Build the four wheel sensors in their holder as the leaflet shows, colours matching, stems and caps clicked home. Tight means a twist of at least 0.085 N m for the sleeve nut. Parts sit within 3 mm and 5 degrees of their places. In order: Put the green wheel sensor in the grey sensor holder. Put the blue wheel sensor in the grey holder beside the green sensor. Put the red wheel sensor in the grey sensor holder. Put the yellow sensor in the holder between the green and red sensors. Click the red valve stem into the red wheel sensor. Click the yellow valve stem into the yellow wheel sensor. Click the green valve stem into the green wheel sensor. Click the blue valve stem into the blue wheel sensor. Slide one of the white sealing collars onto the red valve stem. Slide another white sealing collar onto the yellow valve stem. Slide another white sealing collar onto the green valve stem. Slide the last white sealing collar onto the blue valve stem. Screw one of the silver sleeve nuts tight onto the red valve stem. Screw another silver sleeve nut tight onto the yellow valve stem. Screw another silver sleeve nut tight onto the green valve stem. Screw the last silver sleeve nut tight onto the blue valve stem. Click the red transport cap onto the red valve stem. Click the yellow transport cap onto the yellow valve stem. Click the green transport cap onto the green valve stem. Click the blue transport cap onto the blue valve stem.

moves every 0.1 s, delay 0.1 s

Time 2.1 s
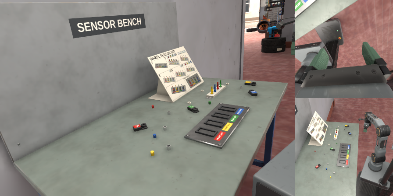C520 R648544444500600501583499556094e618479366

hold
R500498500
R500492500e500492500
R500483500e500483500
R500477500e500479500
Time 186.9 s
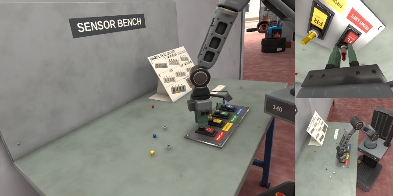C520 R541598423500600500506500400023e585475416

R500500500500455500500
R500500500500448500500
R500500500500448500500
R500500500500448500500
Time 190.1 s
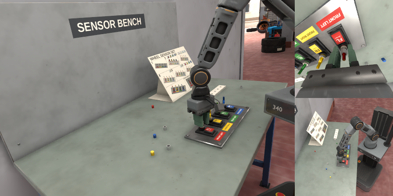C520 R542598423499600500417500445023e585475416

hold
hold
hold
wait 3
R500500500500522500500
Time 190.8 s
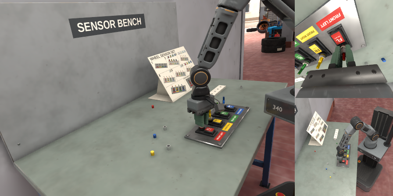C520 R542598423499600500417500445013e585475416

R500500500500545500500
R500500500500552500500
R500500500500552500500
R500500500500552500500
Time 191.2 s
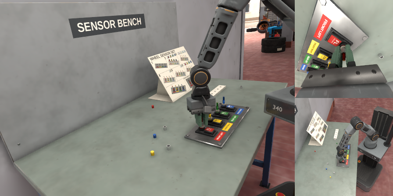C520 R542598423499600500400499495013e585475416

R500500500500552500500
R500500500500553500500
R500500500500553500500
R500500500500552500500
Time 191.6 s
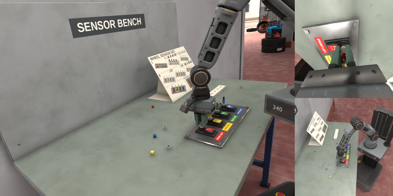C520 R542598423499600500427499569013e585475416

R500500500500552500500
R500500500500552500500
R500500500500550500500
R500500500500538500500
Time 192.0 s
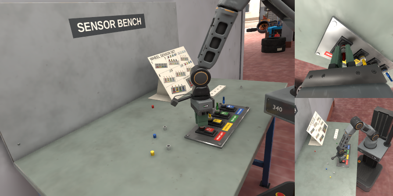C520 R542598423499600500499500600013e585475416

R500500500500524500500
R500500500500518500500
R500500500500517500500
R500500500500517500500
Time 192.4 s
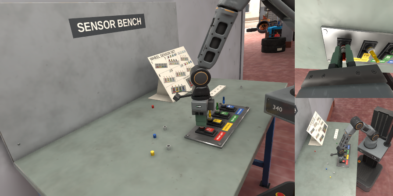C520 R542598423499600500543500590013e585475416

R500500500500518500500
R500500500500517500500
R500500500500517500500
R500500499500517500500
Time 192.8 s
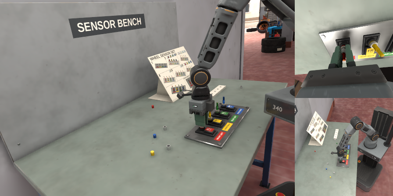C520 R542598423499600500565500576013e585475416

R500500499500517500500
R500500500500517500500
R500500500500520500500
R500500500500532500500
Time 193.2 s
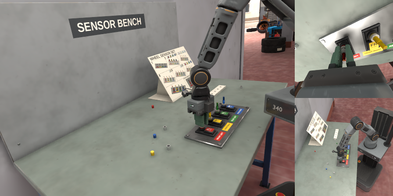C520 R542598423499600500583500556013e585475416

R500500500500543500500
R500500500500536500500
R500500500500524500500
R500500500500518500500
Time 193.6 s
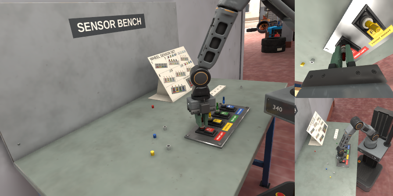C520 R542598423499600500599501511013e585475416

R500500500500517500500
R500500500500517500500
R500500500500520500500
R500500500500532500500
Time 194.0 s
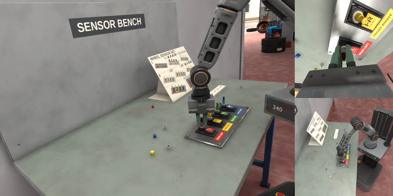C520 R542598423499600500598501479013e585475416

R500500500500545500500
R499500500500551500500
R499500500501552500500
R500501500501552500500
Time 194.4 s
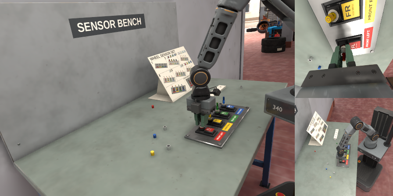C520 R542598423499600500567500425013e584476416

R500501500500549501510
R500500500500530501500
R500500500500510500500
hold
